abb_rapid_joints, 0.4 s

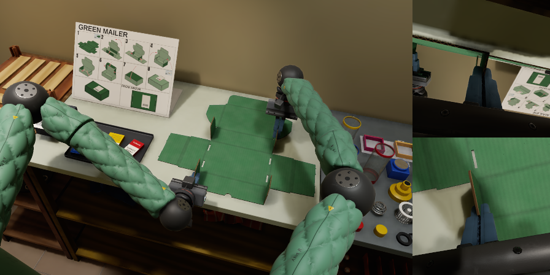R joints 101 25 -109 53 -64 107 -156, 962 -263 49, -40 -1 -92, -4 100 0, 2. L joints 104 21 -113 129 25 -97 117, 693 -43 35, 93 3 -36, -3 100 0, 2. Torso joints 461. Base. Camera 44 -240 896, 68 18 -71, 29 -96 4
T_ROB_R: MoveAbsJ [101.5,25.0,-108.7,52.5,-64.0,106.8,-155.8], vmax, fine, tool0;
T_ROB_R: g_MoveTo 1.8;
T_ROB_L: MoveAbsJ [104.3,21.3,-113.2,129.1,24.9,-97.2,117.0], vmax, fine, tool0;
T_ROB_L: g_MoveTo 1.8;
Set_torso [461.4];
Set_base [0.0,0.0,0.0];

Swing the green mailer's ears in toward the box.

T_ROB_R: MoveAbsJ [106.6,35.3,-108.4,74.0,-73.7,87.6,-146.1], vmax, fine, tool0;
T_ROB_R: g_MoveTo 0.0;
T_ROB_L: MoveAbsJ [104.5,25.6,-102.6,122.3,53.7,-86.2,103.1], vmax, fine, tool0;
T_ROB_L: g_MoveTo 0.0;
Set_torso [460.5];
